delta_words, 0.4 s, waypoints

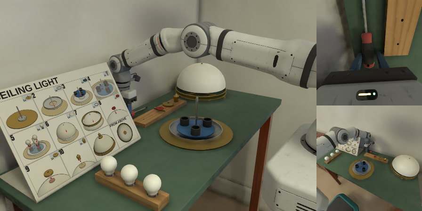R -147 476 1089, 0 100 1, 83 1 -56, 44. Base. Camera 497, 0 37 93, 100 1 0

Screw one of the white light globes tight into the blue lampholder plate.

R left 1 up 135 tipaway 0 B500500500
